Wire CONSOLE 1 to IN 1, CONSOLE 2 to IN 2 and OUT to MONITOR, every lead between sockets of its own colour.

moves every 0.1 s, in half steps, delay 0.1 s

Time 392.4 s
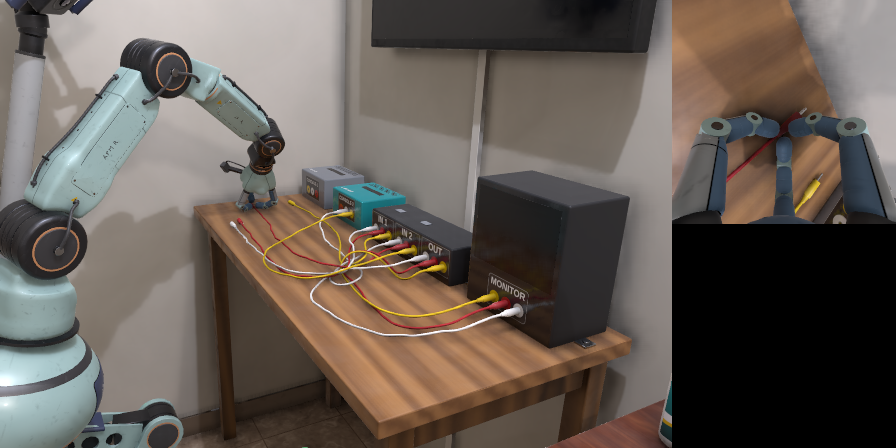C518 R446608616477583551561472574012t500486632i512507633m488507632e417514523

R499508502t500504501i499500500m504497500
R500510500t500499500m504497500
Rt500502499i497498499m502499499
Rt500504497i494496497m505497496
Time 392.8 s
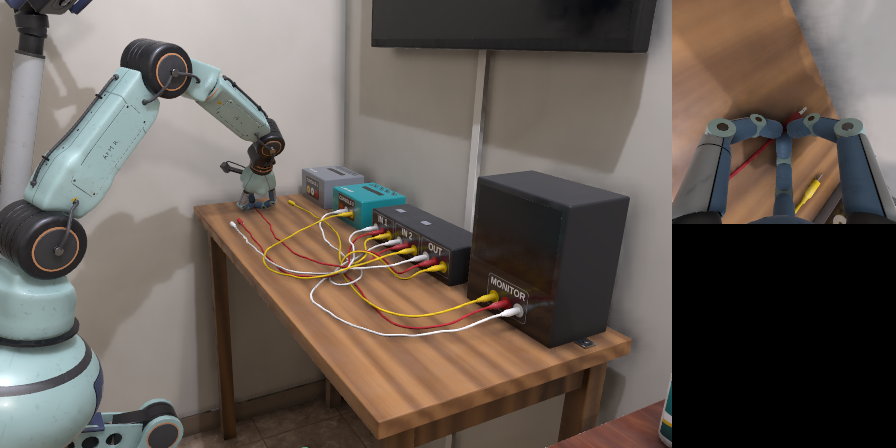C518 R446608616477583551561472574006t500489633i511506633m492505633e417514523

hold
Ri493496497
Ri494497497m505496495
Rt500505497i496498498m506495495
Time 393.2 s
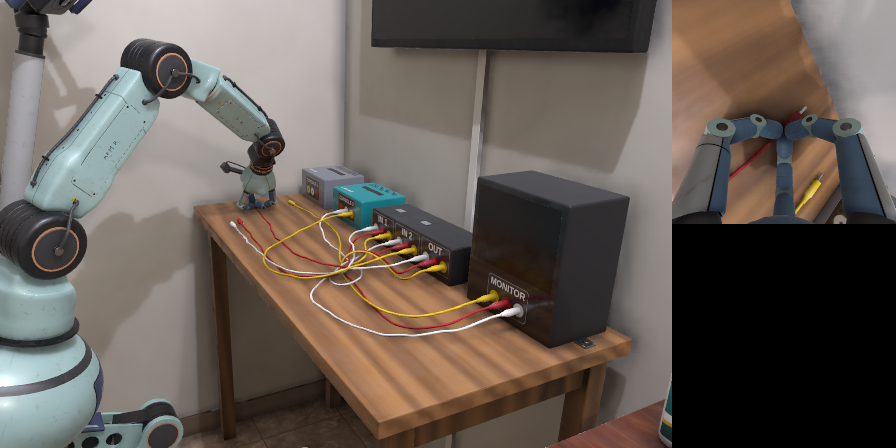C518 R446608616477583551561472574002t500490632i507504630m493506633e417514523

R499504502i496498498m507495494
R499490502t500506497i495498498m507494494
R502468501t500506496i495497497m508494493
R506434492500502500500t500507495i494497496m509493492
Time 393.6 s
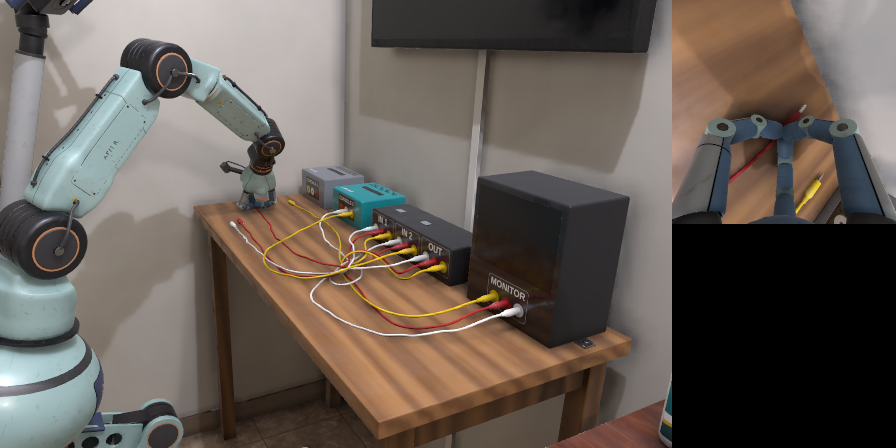C518 R446608616477583550561472574001t500490632i506503630m493506633e417514523

R514414480501508498500t500508495i493497496m510493492
R527428469501528494500m511492491
R539456462499548488500t500509494i492496495m511492490
R542482461497556487500i491495494m512491489
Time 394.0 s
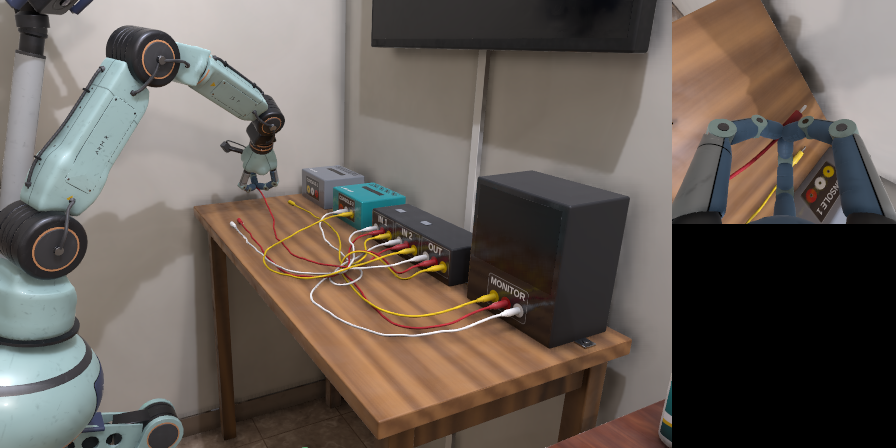C518 R450593612483583553567470568001t500491633i506503630m493506633e412507515

R543494463498556486500t500510493m513490488
R544500462496558485500i490495493m514490488
R544500462498558486500t500511492i489494492m514490487
R543500463498556486500i489494491m515489486
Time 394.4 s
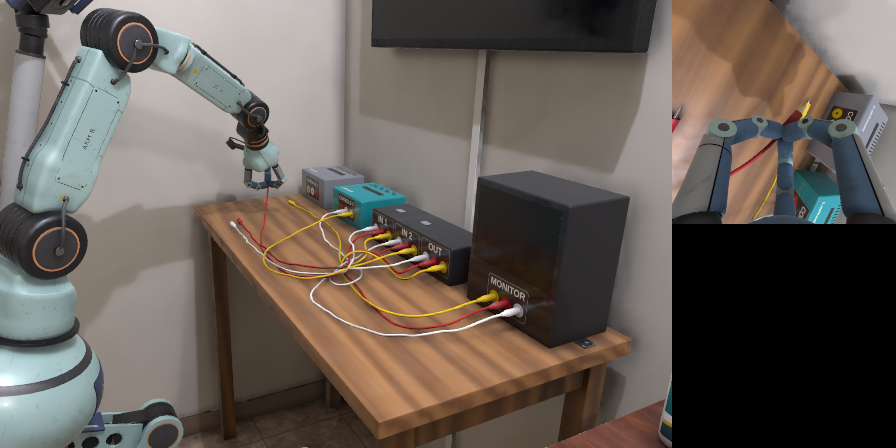C518 R460591603514584552586464536001t500491633i505503630m493506634e406501507

R540500464498554486500t500512491i488494491m516489485
R542500465498556486500t500513491i487493490
R543502463498558486500t500513490i487493489m517488484
R546500463496558485500t500514490i486492489m518488483
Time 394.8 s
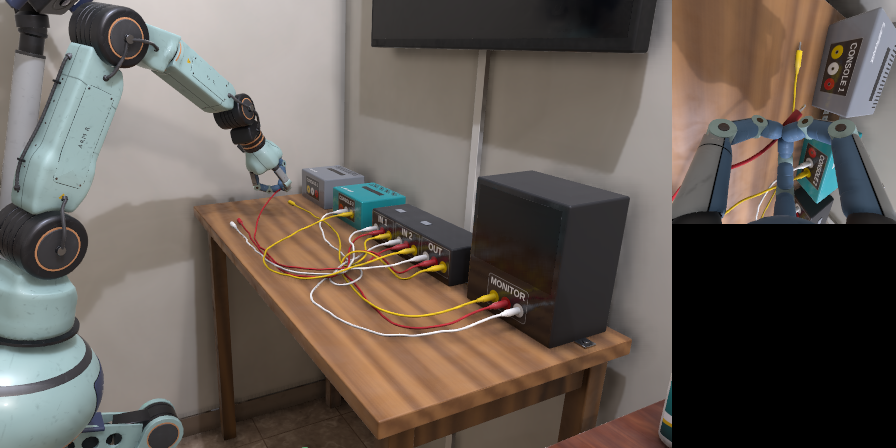C518 R470591595541582540590455499000t500491633i505503630m493506634e403499505

R546500463496560485500t500514489i485492488m518487482
R546500463497560483500t500515488i485492487m519487481
R548502463497558483500i484491486m520486480
R548512468498552486500
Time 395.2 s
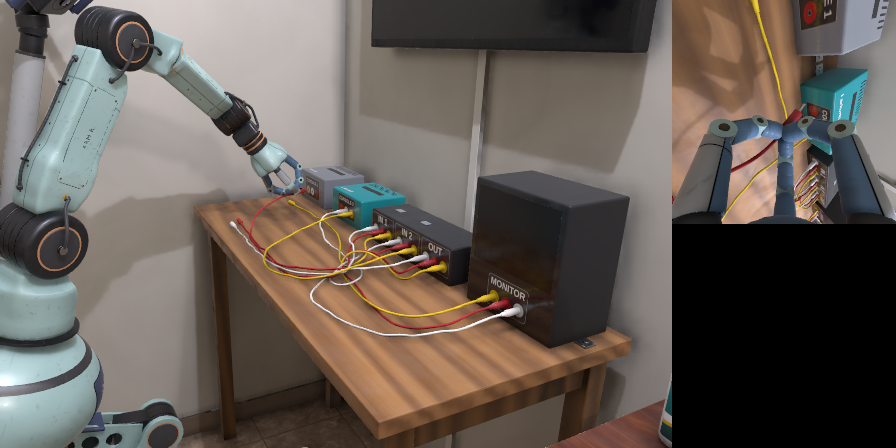C518 R480590586562577516576447463000t500491633i505503630m493506634e405501509

R547524477496544489500t500516487i483490485m521486479
R540536491497528492500t500517486i482490483m521485477
R531544505m522485477
R522538509t500517487i482490484m521485478
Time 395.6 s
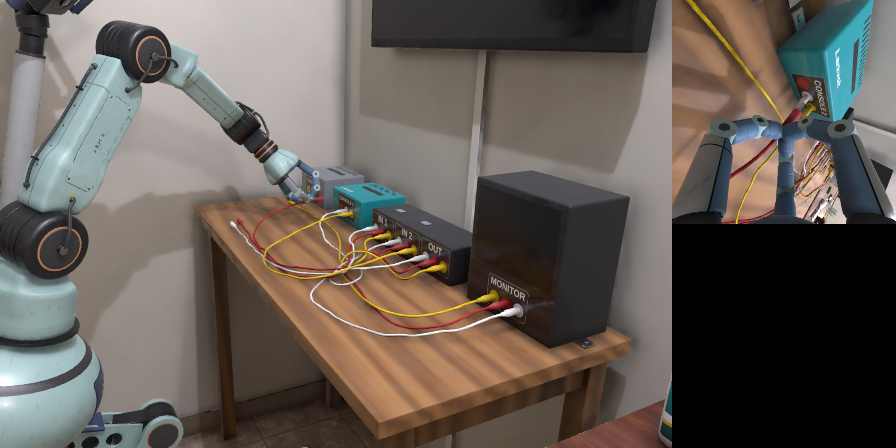C518 R490595581569572495557441443000t500491633i505503631m494507634e410507518

R518526509t500515489i485492487m518486481
R511514505500500500500
R505506503
hold
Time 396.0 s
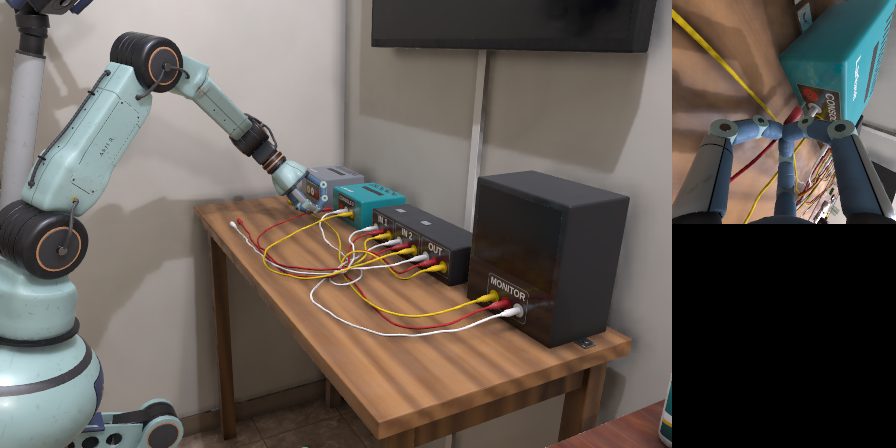C518 R494601583570571494556441442000t500492633i505503631m494507635e413511523

hold
hold
R502500501
R505498503499502502500
R507498504498506504500
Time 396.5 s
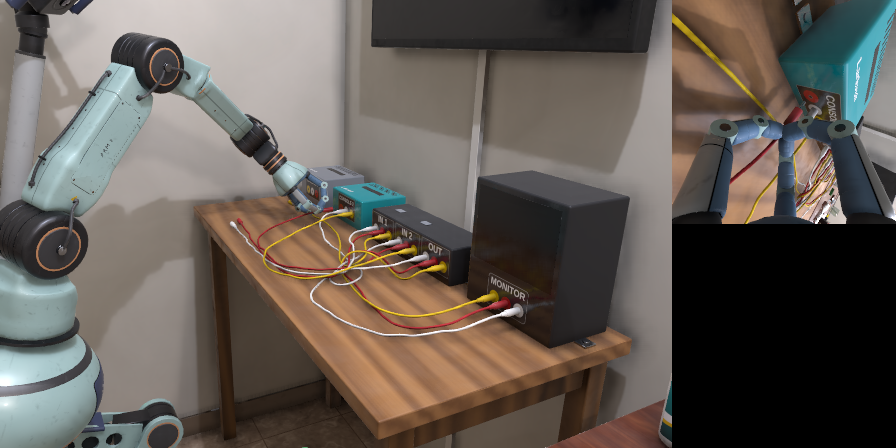C518 R494601583570571494556441442000t500492633i505503631m494507635e413512523

R509498505497506505500
R510498503
R510498503
R509500505
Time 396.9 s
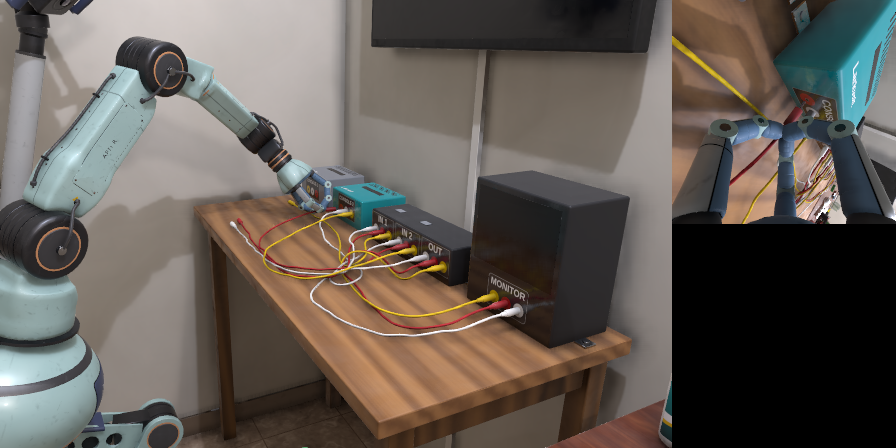C518 R496601583567573490556441441000t500492633i505503631m494507635e414513525

R509502505
R509500505
R509498505
R509500505t500516487i483491485m519486479
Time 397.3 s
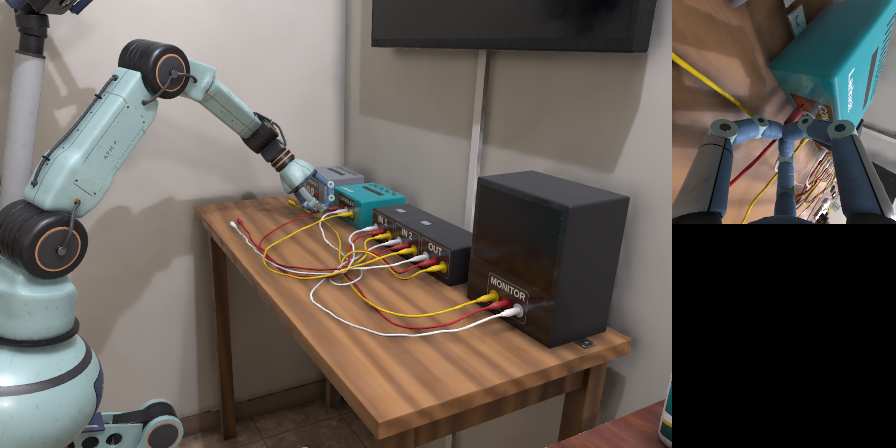C518 R498601584567573490556441441000t500492633i505503631m494507634e415514525

Rt500517486i482490483m521485477
R500500500t500519484i480488480m523483473
Rt500520483i479488478m524483472
hold
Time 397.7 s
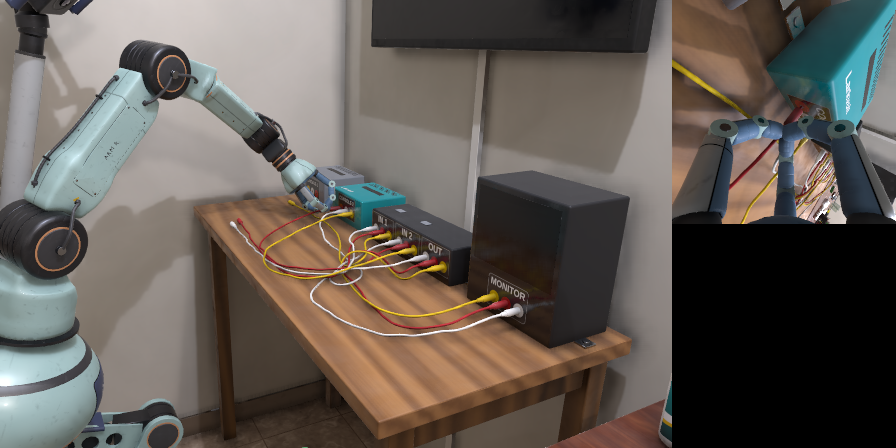C518 R499601585567573491556441441000t500492633i505503631m494507634e416515526

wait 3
Rt500519484i479488479
R502500501501502494500t500516487i483490484m520485478
R504500502503502486500
R507500504505500485500t500517486i481489482m522484476
R511500505t500519484i479488479m524483473
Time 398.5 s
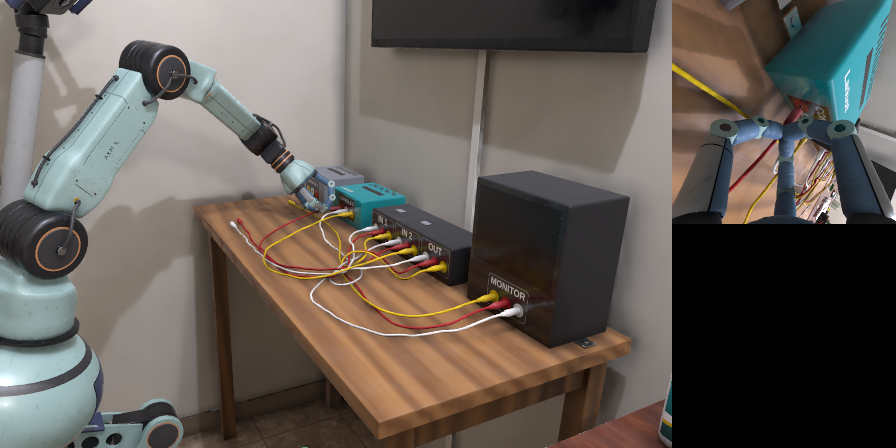C518 R499601585571570490552439440000t500492633i505503631m494507635e415515526

R513500506t500521482i477487476m525482469
R516500508t500522480i477487474m526481467
R516500508t500522481
R518500509
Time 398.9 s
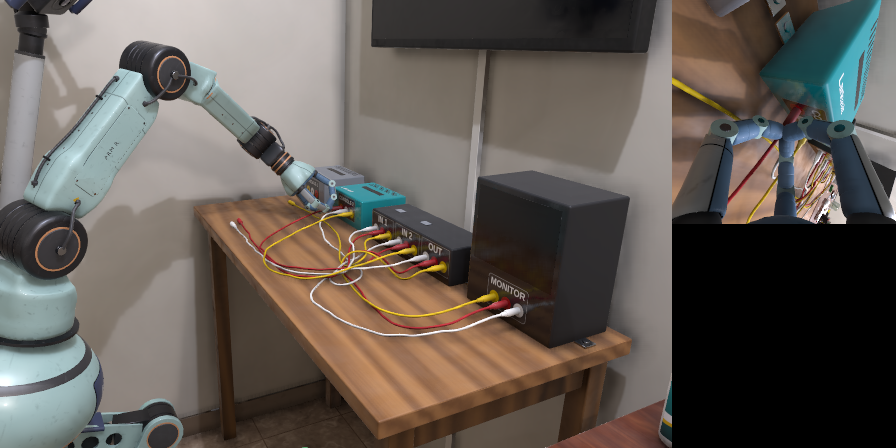C518 R500601585573568492550438439000t500492633i505503631m493507635e415515527

R521502511
R525502513
R502500501500500500500
hold
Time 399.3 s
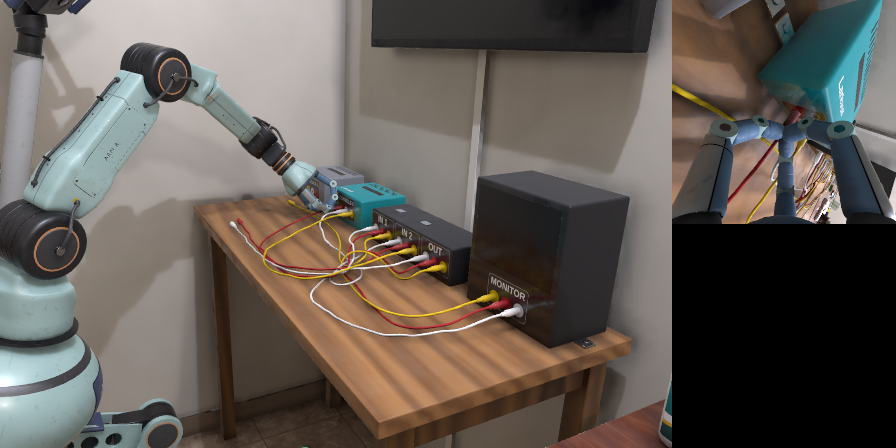C518 R501601586573568491550438439000t500492633i504503631m492507635e416516527

Ri477486474
Rt500521481
hold
hold
R500500500
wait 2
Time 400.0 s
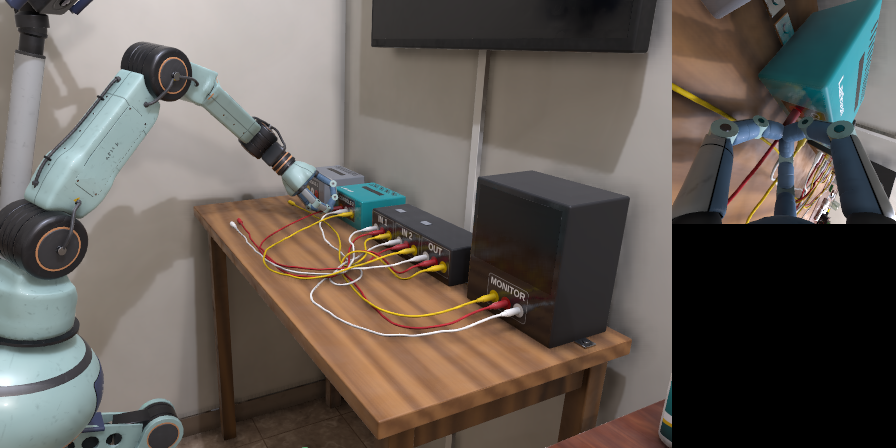C518 R500601586573568491550438439000t500492633i504504631m493507635e416516527

hold
Ri478486475m527481467
Rt500514487i484490483m520485476
R500498500t500500495i499498495m505494490
Rt500490500i511505501m492501497
R500498500t500490501i512507502m490503498
Rt500492502m489504500
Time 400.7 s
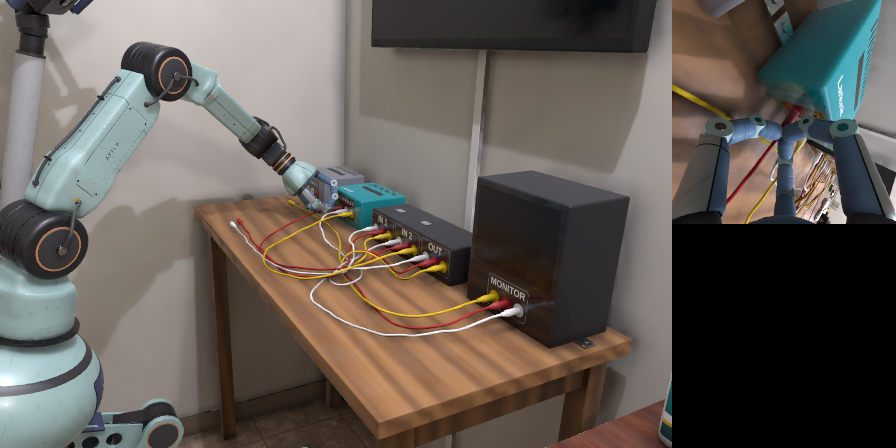C518 R501601586573568491550438439007t500487631i508504630m490507632e416516527

Rm494503501
Rm498501501
Ri503501501m501500500
R496500498
R489500495i503502502
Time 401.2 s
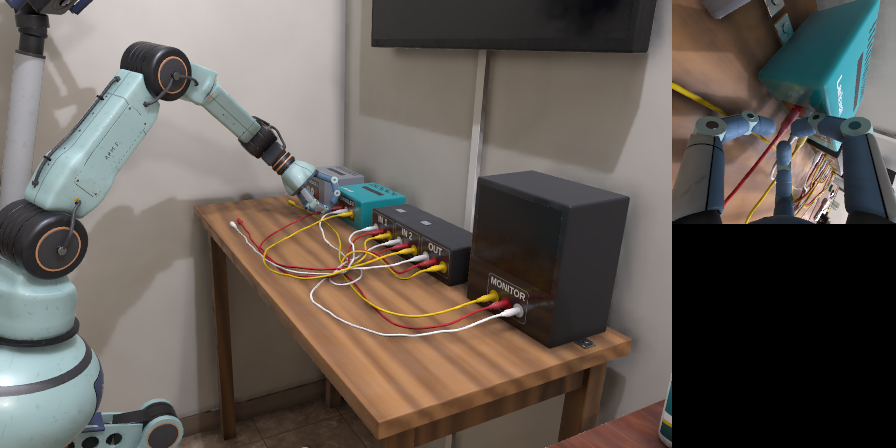C518 R500600586573568491550438439021t500481633i515509632m483510633e416516527

R482494491500498500500i502501501
R479484489
R473468486i499500500
R470454489500498500500
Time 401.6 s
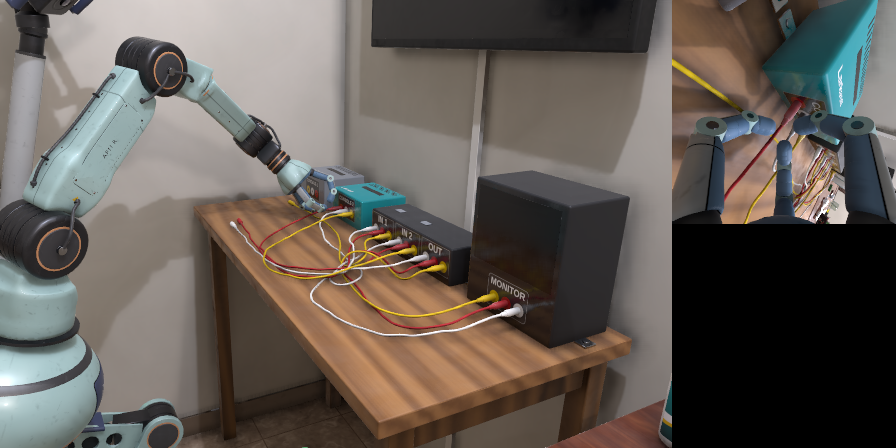C518 R497599584573568492551438440023t500481633i517510633m483510632e414513524

R466454501500482504500
R466462514500464509500
R472480529500452513500
R478498538501446516500
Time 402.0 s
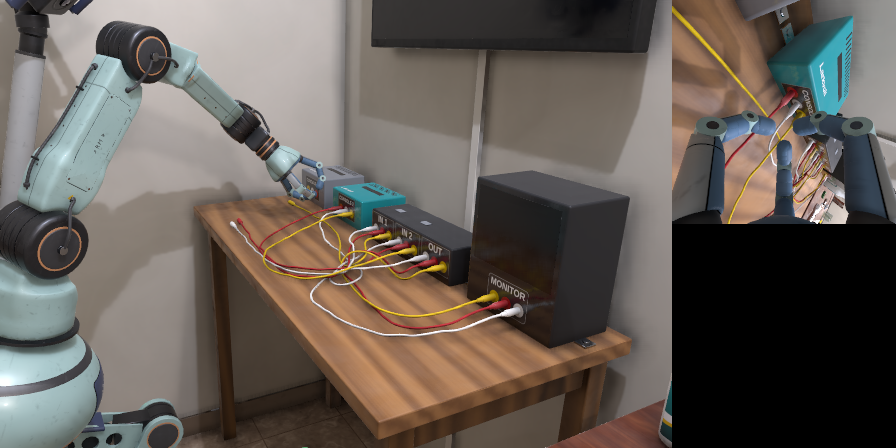C518 R490590584572570502560440447022t500481633i516510633m483510632e408506516

R484508541500444518500
R484506541501442516500
R485506539502444514500
R487506538502448514500
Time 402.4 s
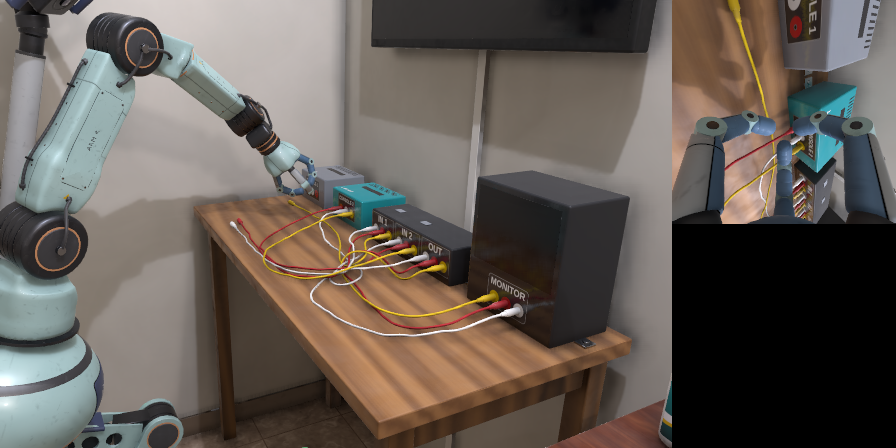C518 R485591594556578529583448478022t500481633i516510633m483510632e408503511

R488506537502450514500
R488504537502450514500
R486506538500448513500
R484506541502444514500
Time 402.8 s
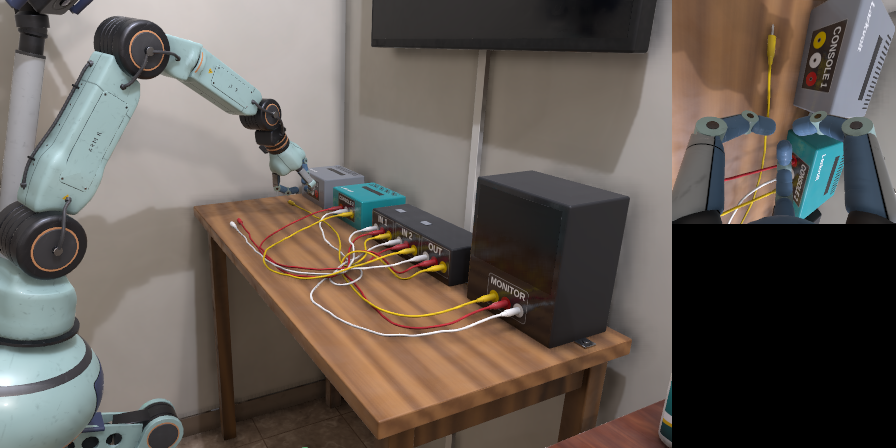C518 R482592602534582546590457510022t500481633i516510633m483510632e411505512

R483506543503442517500
R483506543503440517500
R484512541502444514500
R484526537503448513500
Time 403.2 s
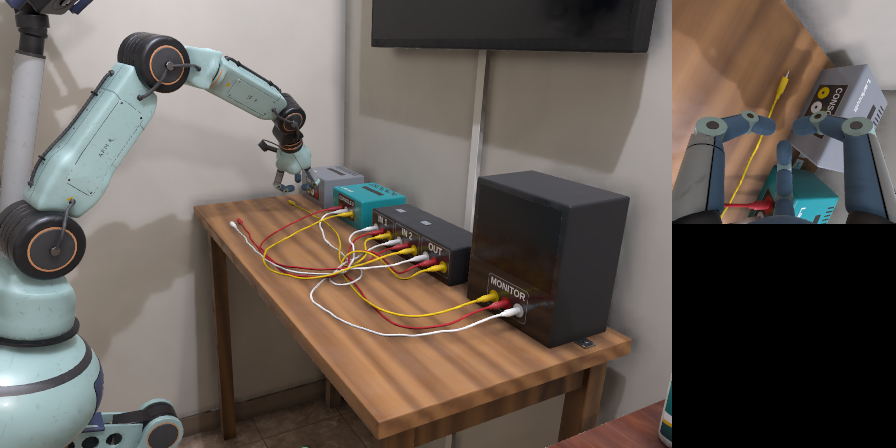C518 R477593611503584555582467547022t500481633i516510633m483510632e419512518

R486536527502460510500
R495540515501478507500
R497532505
R499518502
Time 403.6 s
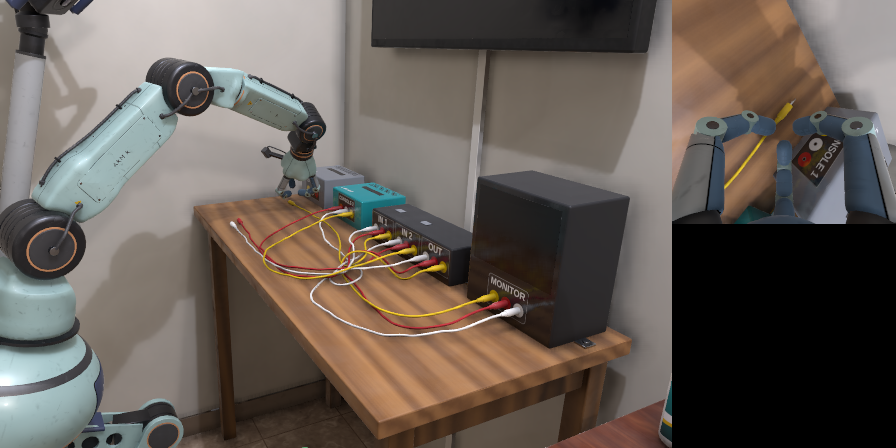C518 R474599617481583553567472568022t500481633i516510633m483510632e427523526

R500504500500500500500
hold
hold
hold
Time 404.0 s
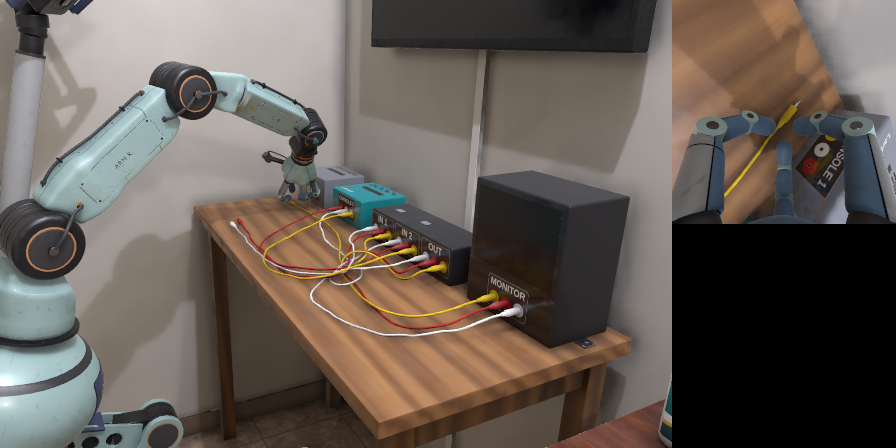C518 R474602617480583553567472569022t500481633i516510633m483510632e428524526

R499502502
R500504504500502500500
R501506507500506500500
R503508508500506500500
R501508507498506499500
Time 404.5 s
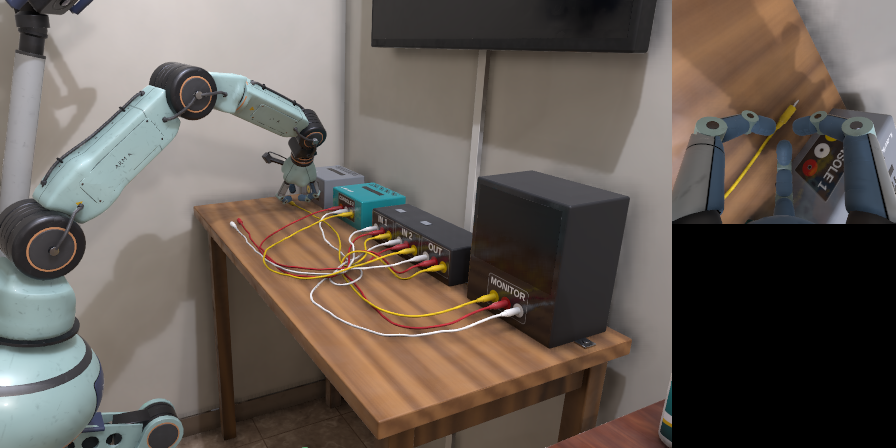C518 R474603619482583553569472567022t500481633i516510633m483510632e428525527

R501508507498506499500
R501506507500506500500
R501508507500504500500
R501510507501504498500
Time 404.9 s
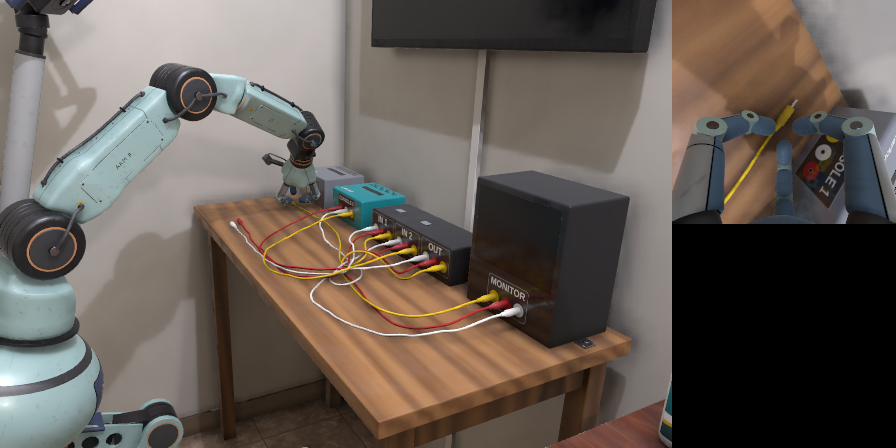C518 R475604620484583553572472564022t500481633i516510633m483510632e428525527

R500510504501504498500
R498510504
R501510503
R502510501
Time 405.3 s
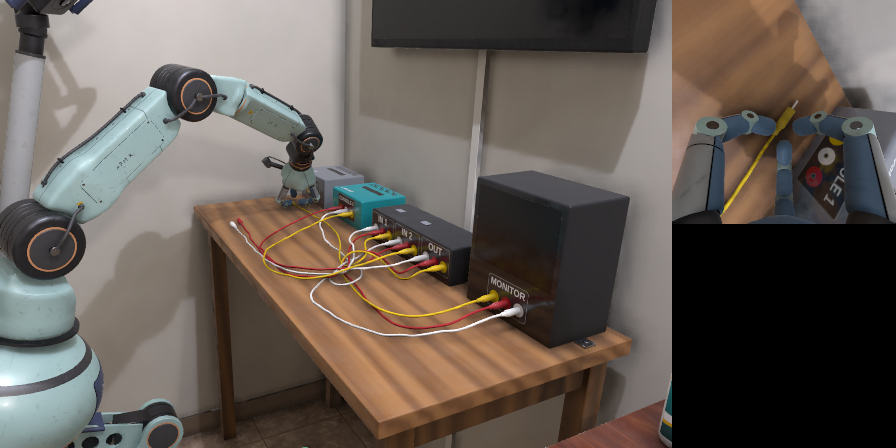C518 R475607621486583554573472563022t500481633i516510633m483510632e427526528

R500510500
R498510499
R500500500
Rm500499500
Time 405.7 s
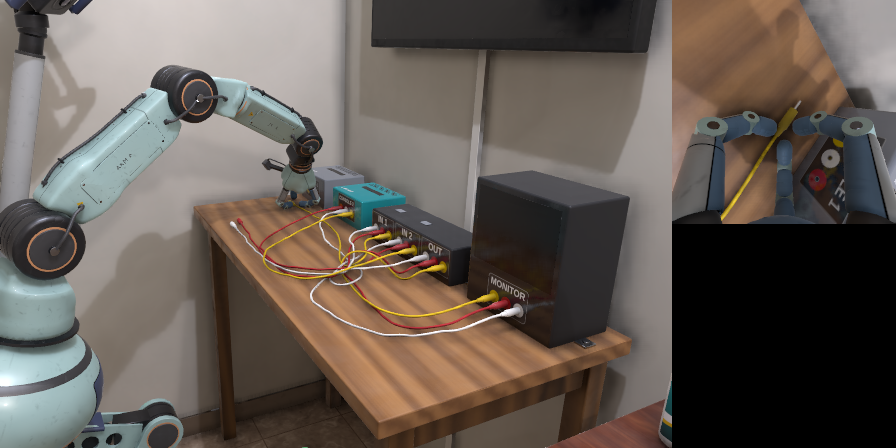C518 R475608621486583554573472563021t500483632i516510633m484510632e428526528

Rt500498500
Rt500499500
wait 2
Rt500504500i495497499m504498500
R500504500t500505500
Ri496497500m504498500
